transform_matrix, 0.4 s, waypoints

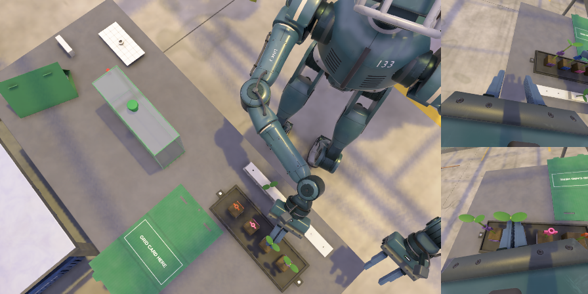R 672 53 127, 80 -3 -60, -2 -100 2, 4. L 594 329 167, 68 -20 -70, -28 -96 1, 42. Base. Camera 778 -52 1160, -25 -16 -95, -53 85 0
right matrix: 0.603 -0.025 0.797 0.672 0.001 -1.000 -0.031 0.053 0.798 0.020 -0.603 0.127; gripper: 0.004
left matrix: 0.676 -0.279 0.682 0.594 -0.190 -0.960 -0.204 0.329 0.712 0.008 -0.702 0.167; gripper: 0.042
base: 0.000 0.000 0.000

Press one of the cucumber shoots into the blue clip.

right matrix: 0.604 -0.024 0.796 0.673 0.001 -1.000 -0.031 0.054 0.797 0.020 -0.604 0.125; gripper: 0.007
